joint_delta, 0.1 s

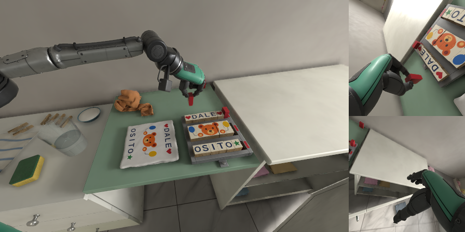R joints 75 128 -22 119 124 -78 10, 353 -408 312, 0 0 -100, 100 0 0, 96, tips 15 -12 123, 21 106 124, 4 106 125, -13 107 122, -28 104 102. L joints 123 45 -103 102 94 -46 -20, 607 78 99, 32 11 -94, -32 95 0, 4, tips 15 -32 124, 16 -58 125, 6 -44 65, -10 -41 57, -21 -41 52. Torso joints 129. Base. Head 15 28. Camera 212 23 376, 68 22 -70, 24 -97 -7

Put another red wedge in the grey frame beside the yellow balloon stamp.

R501501500499501499499500 L524423487541420504669496t501489497i502510497m500500498r500499499l500500499 B500500500
